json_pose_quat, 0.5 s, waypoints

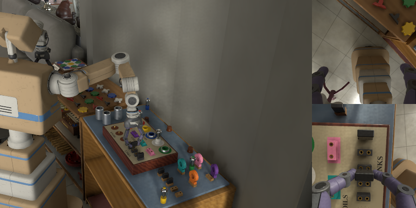R 51 -608 117, -13 -12 -98, -66 75 -1, 23, tips 0 -20 145, 0 20 145. L 404 70 255, 0 0 -100, 0 -100 0, 126, tips 0 75 146, 0 -74 147. Base. Camera -1322 -980 1079, 87 18 -46, 23 -97 6
{"right": {"position": [0.051, -0.608, 0.117], "rotation": [0.082, 0.353, -0.931, 0.036], "gripper": 0.023, "thumb": [0.000, -0.020, 0.145], "index": [0.000, 0.020, 0.145]}, "left": {"position": [0.404, 0.070, 0.255], "rotation": [0.001, -1.000, 0.000, 0.001], "gripper": 0.126, "thumb": [0.000, 0.075, 0.146], "index": [0.000, -0.074, 0.147]}, "base": [0.000, 0.000, 0.000]}

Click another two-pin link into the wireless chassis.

{"right": {"position": [0.049, -0.608, 0.111], "rotation": [0.082, 0.353, -0.931, 0.035], "gripper": 0.008, "thumb": [0.000, 0.009, 0.131], "index": [0.000, -0.022, 0.121]}, "left": {"rotation": [0.003, -1.000, 0.000, 0.000]}, "base": [0.000, 0.000, 0.001]}
